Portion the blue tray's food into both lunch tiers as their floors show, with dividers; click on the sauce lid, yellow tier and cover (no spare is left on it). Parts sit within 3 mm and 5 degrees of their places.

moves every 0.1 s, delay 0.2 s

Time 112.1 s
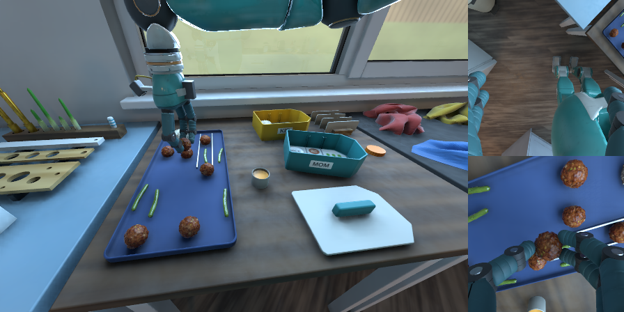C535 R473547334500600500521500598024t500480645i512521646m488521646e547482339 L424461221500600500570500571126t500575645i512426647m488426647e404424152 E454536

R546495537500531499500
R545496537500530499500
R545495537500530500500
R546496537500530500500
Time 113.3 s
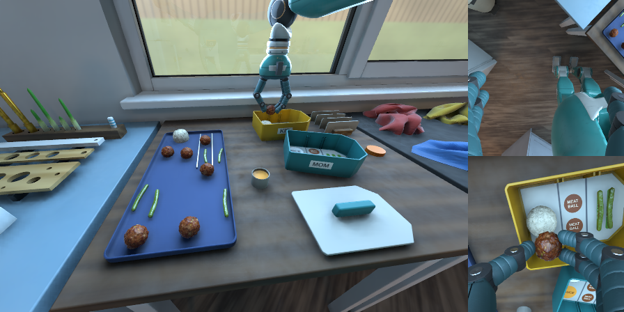C535 R533543382500600500600500499024t500480645i512521646m488521646e587467334 L424461221500600501570500571126t500575645i512426647m488426647e404424152 E454536

R509502507501506500500i500497499
R503500502
hold
hold
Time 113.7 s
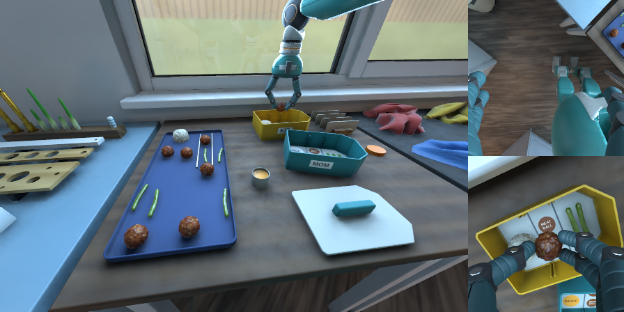C535 R542543389500600500598500478024t500480645i512521646m488521646e588467333 L424461221500600501570500571126t500575645i512426647m488426647e404424152 E454536

R498510500
R498519501
R498523500500499500500
R499522500
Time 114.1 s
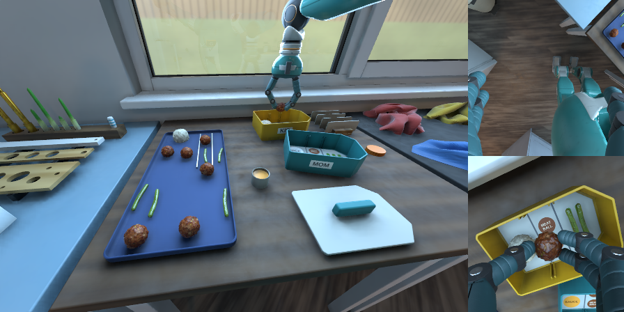C535 R542545389500600500598500478024t500480645i512520646m488521646e588468334 L424461221500600501570500571126t500575645i512426647m488426647e404424152 E454536

R499522500
R500520500
R500515500
R500509500t500502500m500499500
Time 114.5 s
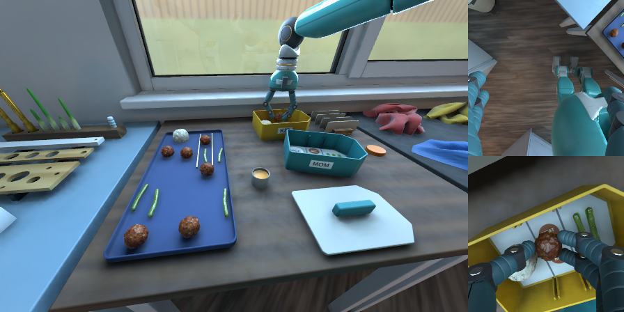C535 R541554390500600500598500479024t500480645i512520646m488521646e586473334 L424461221500600500570500571126t500575645i512426647m488426647e404424152 E454536

R500504500t500501500i500499500
Rt500499500i500501500m500501500
Rt500498500i500503500m500502500
Rt500497500i500504500m500504500
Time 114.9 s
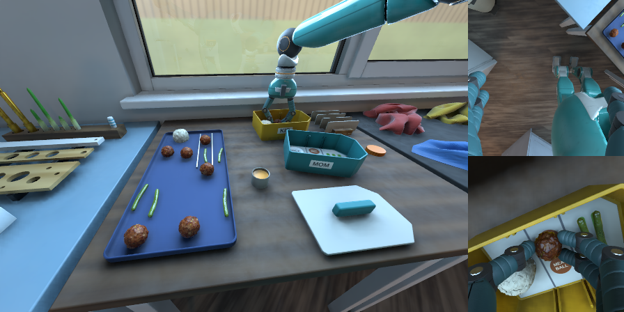C535 R541559390500600500598500479024t500480646i512520646m488521646e585476334 L424461221500600500570500571126t500575645i512426647m488426647e404424152 E454536

Ri500503500
R500500500t500497500i500501500m500501500
hold
Rt500498500
Ri500500501m500500501
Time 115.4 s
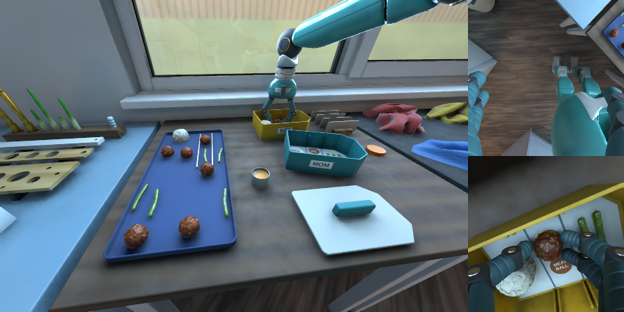C535 R541559389500600500598500479031t500476646i512524646m488524646e585476334 L424461221500600500570500571126t500575645i512426647m488426647e404424152 E454536

hold
Ri500501500m500501500
hold
R500499500
R500494500
R500488500
R500479500
R501472500
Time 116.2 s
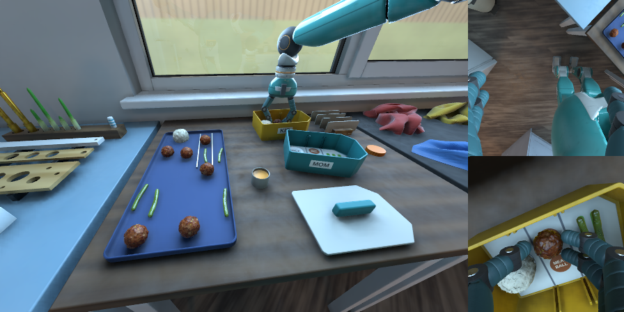C535 R541557389500600500598500479033t500475646i512525646m488525646e585475334 L424461221500600500570500571126t500575645i512426647m488426647e404424152 E454536

R500475500
R500480500
R500475500
R499467499500499500500t500497500i500502500m500502500
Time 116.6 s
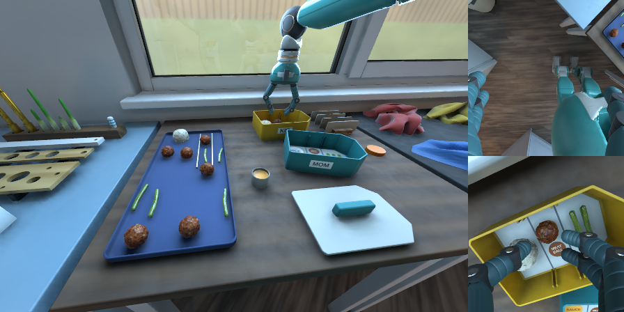C535 R541547389500600501598500479033t500475646i512525646m488525646e587470334 L424461221500600500570500571126t500575645i512426647m488426647e404424152 E454536

R487473491500493500500
R474485482500486500500e495492502
R462497474499479500500
R455503470499475500500
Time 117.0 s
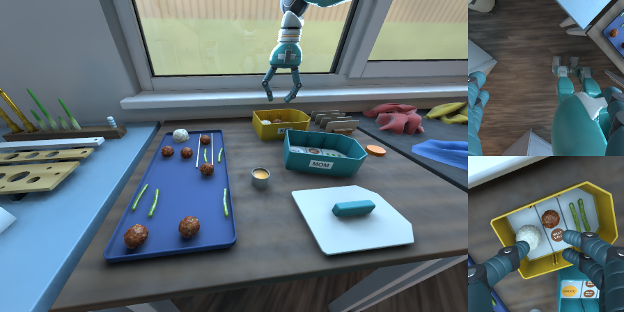C535 R537536387500600501599500486037t500472646i512526646m488526646e589465333 L424461221500600500570500571126t500575645i512426647m488426647e404424152 E454536

R452508467500473500500
R451507467500473500500
R451506468500474500500
R451506468500474500500
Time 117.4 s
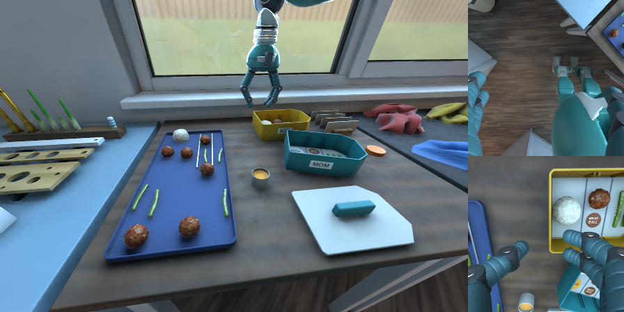C535 R518537374500600501597500523038t500472646i512527646m488527646e583467336 L424461221500600500570500571126t500575645i512426647m488426647e404424152 E454536

R451507468499473501500e467512506
R452507468499473500500
R452506468500473500500
R452507467500474500500
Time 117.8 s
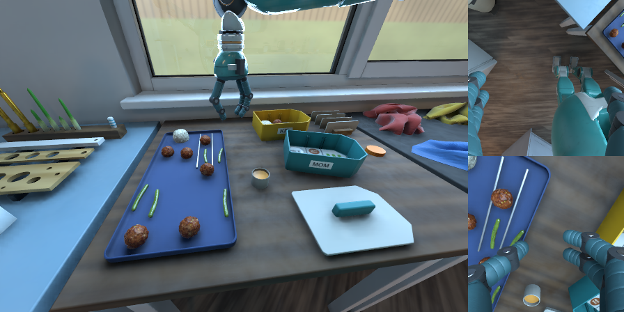C535 R496540360500600500580500559038t500472646i512527646m488527646e570474339 L424461221500600500570500571126t500575645i512426647m488426647e404424152 E454536

R455506470500476500500
R461505474500478500500
R471504481500483501500
R481503487500489501500
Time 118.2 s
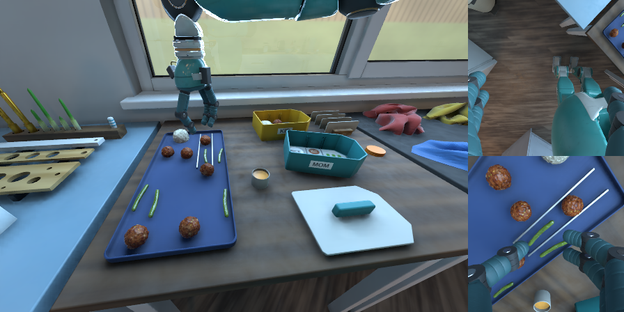C535 R476543346500600500552500585038t500472646i512527646m488527646e552479339 L424462221500600500570500571126t500575645i512426647m488426647e404424152 E454536

R490502493500495500500
hold
hold
hold
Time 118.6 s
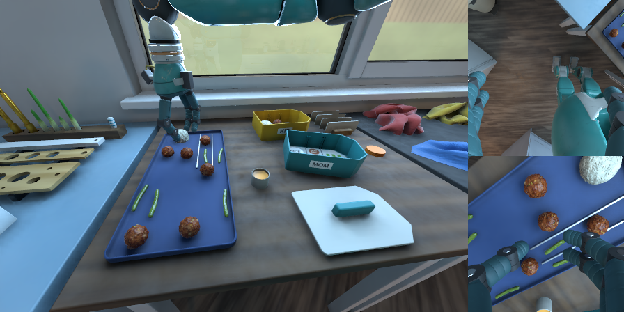C535 R469544342500600500540500592038t500472646i512527646m488527646e543482338 L424462221500600500570500571126t500575645i512426647m488426647e404424152 E454536

R497513503e497503499
R494527504e494510497
R495533503e494515496
R497530502e496514496
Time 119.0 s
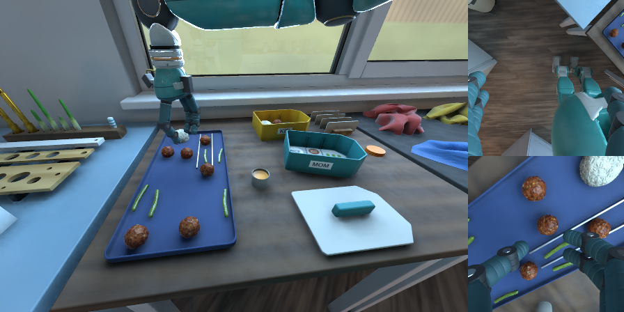C535 R468548342500600500540500592038t500472646i512527646m488527646e542482338 L424462221500600500570500571126t500575645i512426647m488426647e404424152 E454536

R499522501
R500514501
R500507500
hold
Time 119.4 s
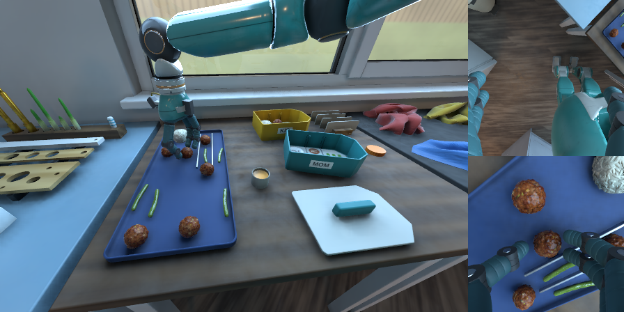C535 R467559343500600500540500592038t500472646i512527646m488527646e540487336 L424461221500600500570500571126t500575645i512426647m488426647e404424152 E454536

hold
Rt500505500i500496500m500496500
Rm500495500
Rt500506500i500496500
Rt500505500i500496500m500495500
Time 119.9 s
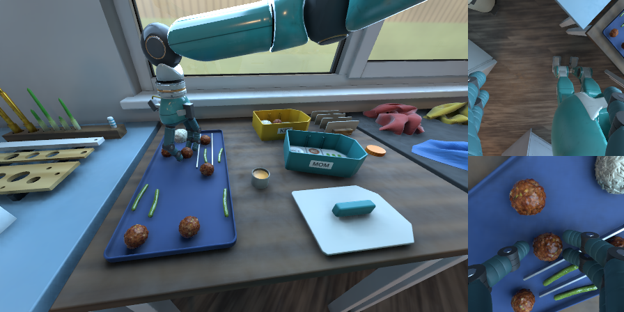C535 R467561343500600500540500592035t500474646i512525646m488525646e540488336 L424461221500600500570500571126t500575645i512426647m488426647e404424152 E454536

Rt500505500i500496500m500495500
Rt500501500i500500501m500499500
Rt500504498i500498499m500498499
Rt500505498i500497499m500497499
Rt500506498i500495499m500496499
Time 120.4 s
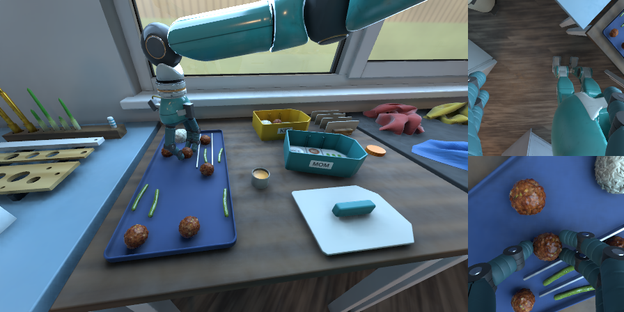C535 R467560343500600500540500592027t500478646i512522647m488522647e540488336 L424461221500600500570500571126t500575645i512426647m488426647e404424152 E454536

R500496500i500496499
R500491500m500496499
R500484500
R500482500
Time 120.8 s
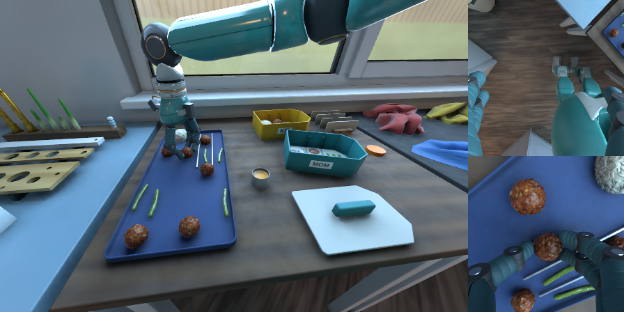C535 R467560343500600500540500592026t500479645i512522647m488521647e540488336 L424461221500600500570500571126t500575645i512426647m488426647e404424152 E454536

R500487501
hold
hold
hold
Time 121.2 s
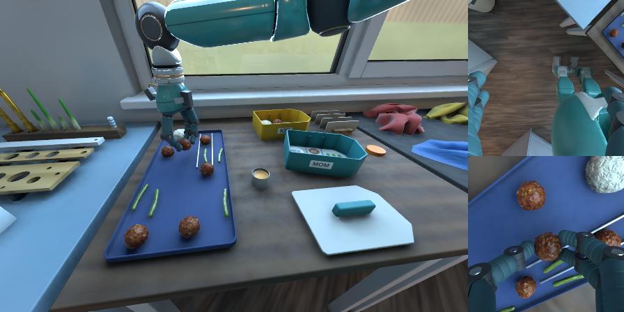C535 R467554343500600500540500592025t500479645i512522646m488521647e540485337 L424461221500600500570500571126t500575645i512426647m488426647e404424152 E454536

R505490502500502500500
R513482505500504500500
R528482513500508501500
R544490520499512500500
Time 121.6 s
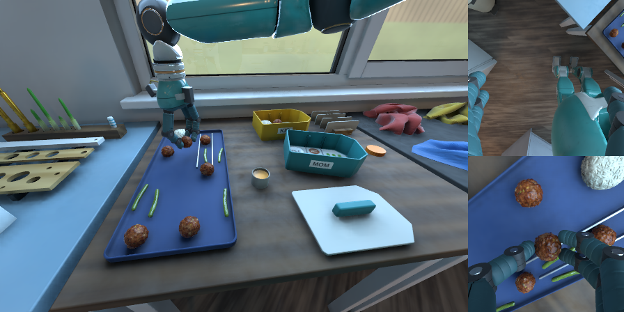C535 R468551344500600500542500591025t500480645i512521646m488521647e541484337 L424461221500600500570500571126t500575645i512426647m488426647e404424152 E454536

R552492525499515500500
R553493525500515500500e547483501
R553493526500515500500
R553493526500515499500
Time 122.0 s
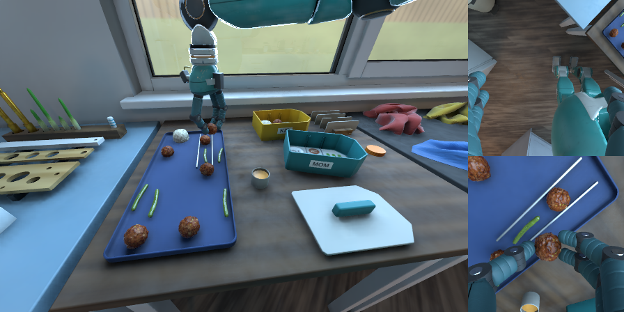C535 R487546353499600500558501582024t500480645i512521646m488521647e558480339 L424461221500600500570500571126t500575645i512426647m488426647e404424152 E454536

R553495525500515499500
R553496525500515500500
R554498526500515500500
R554500526500515500500
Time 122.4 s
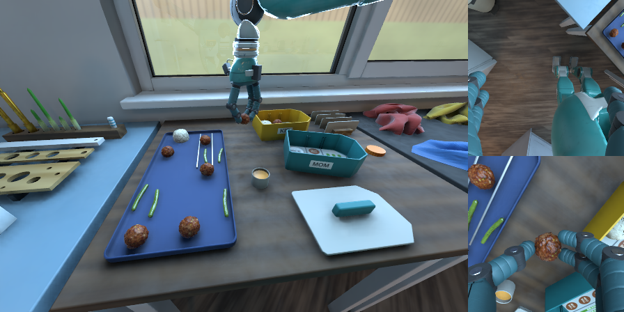C535 R510543364500600500575500567024t500480645i512521646m488521646e577472337 L424461221500600500570500571126t500575645i512426647m488426647e404424152 E454536

R552501525500515500500
R548501524500514500500
R538502519500511500500
R526502513500507500500
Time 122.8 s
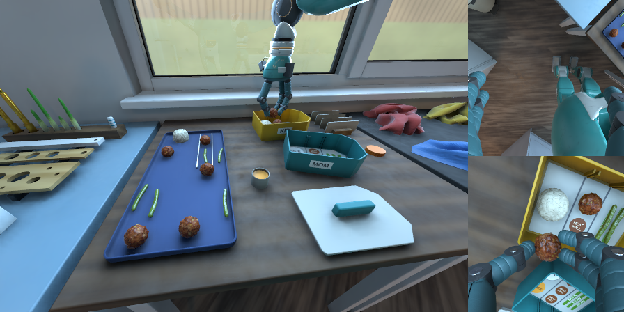C535 R534543375500600500588500548024t500480645i512521646m488521646e591465332 L424461221500600501570500571126t500575645i512426647m488426647e404424152 E454536

R513502506500503499500
R504500502
hold
R500500500
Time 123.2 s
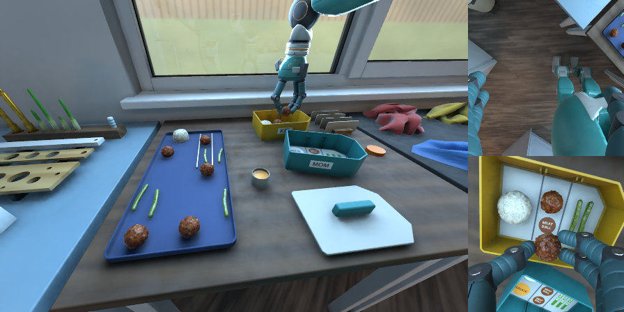C535 R543543379500600500592500540024t500480645i512521646m488521646e595462330 L424461221500600500570500571126t500575645i512426647m488426647e404424152 E454536

R500502500
R499510500500501501500
R499518501
R500522501
R499522500e495509503
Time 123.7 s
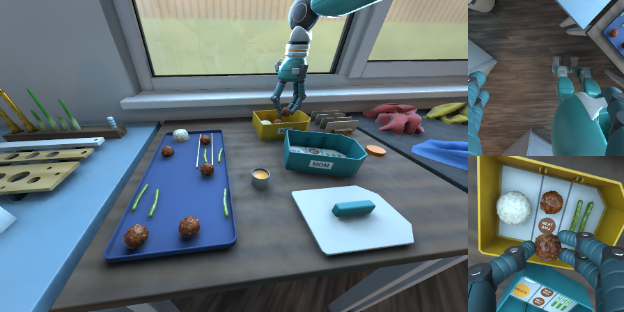C535 R543545380500600500592500540024t500480645i512521646m488521646e595463330 L424461221500600500570500571126t500575645i512426647m488426647e404424152 E454536

R500521500e495508503
R499519500
R500515500
R500509500t500502499
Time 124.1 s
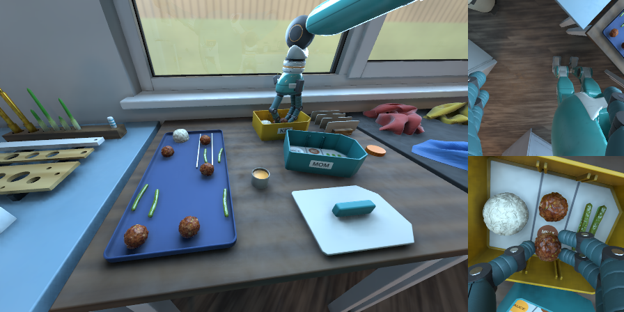C535 R543554380499600500592500539024t500480645i512521646m488521646e593468331 L424461221500600500570500571126t500575645i512426647m488426647e404424152 E454536

R500504500t500501500i500499500m500499500
Rt500499500i500501500m500501500
Rt500498500i500503500m500503500
Rt500497500i500504500m500504500
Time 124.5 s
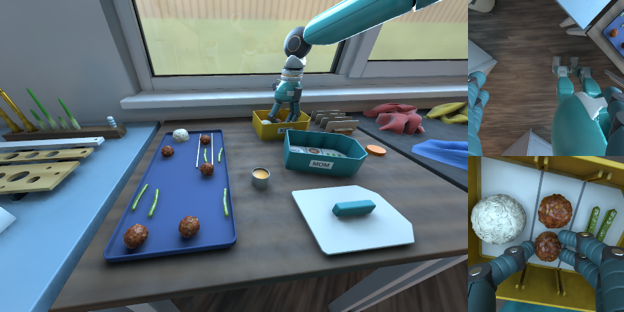C535 R543559380499600500592500539024t500480645i512521646m488521646e592470332 L424461221500600501570500571126t500575645i512426647m488426647e404424152 E454536

Rt500497500
Rt500497500i500501500
hold
R500500500t500498500
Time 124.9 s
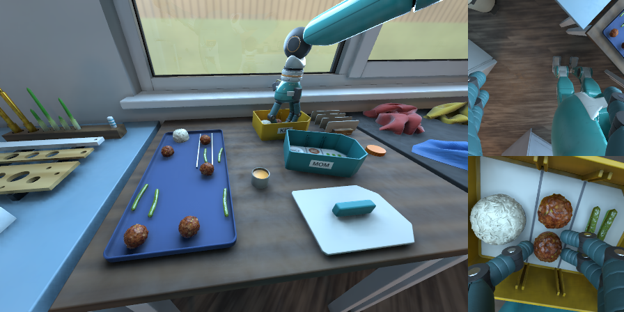C535 R543559380499600500592500539031t500477645i512524646m488524647e592470332 L424461221500600500570500571126t500575645i512426647m488426647e404424152 E454536

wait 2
R500494500
R500487500
R500478500
R501473499
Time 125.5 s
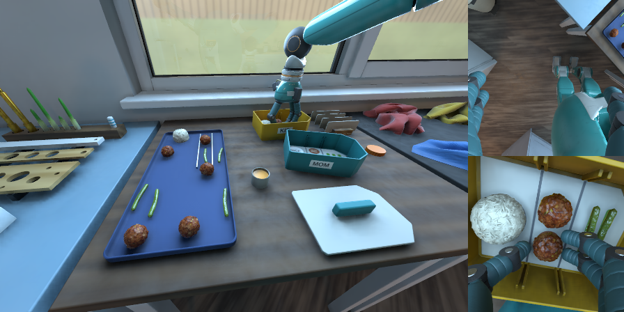C535 R543558380499600500592500539034t500474645i512525646m488525647e592470332 L424461221500600500570500571126t500575645i512426647m488426647e404424152 E454536

R500475500
R502482500499498500500t500504500i500496500m500496500
R511487500500491499500t500505500
R524489501500483499500t500504499i500497499m500497499
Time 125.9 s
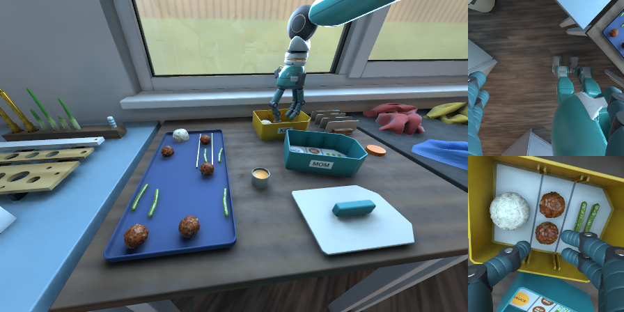C535 R543548380499600501592500539034t500474645i512525646m488525647e594464331 L424461221500600500570500571126t500575645i512426647m488426647e404424152 E454536

R537493500500474499500t500502500i500498500m500497500
R547496500501467499500t500504500i500496500m500495500
R553497500502464500500m500496501
R556497500502463500500t500504500i500496500m500496500
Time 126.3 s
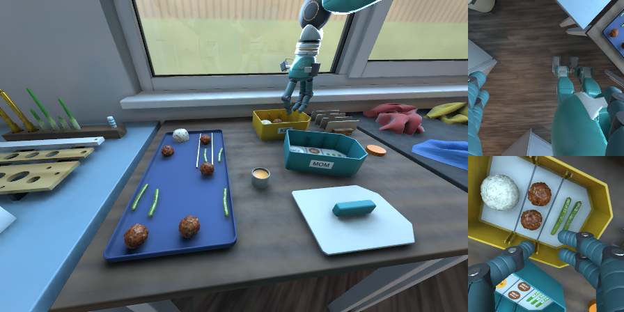C535 R553543380501600500580499560026t500479645i512521646m488521646e599458327 L424461221500600500570500571126t500575645i512426647m488426647e404424152 E454536

R556497501502462499500t500500501i500501500m500499500
R554497501502462499500t500503499i500498499m500497499
R548497501502467500500t500502500i500498500m500498500
R540498500501473500500t500503499i500498500m500498499
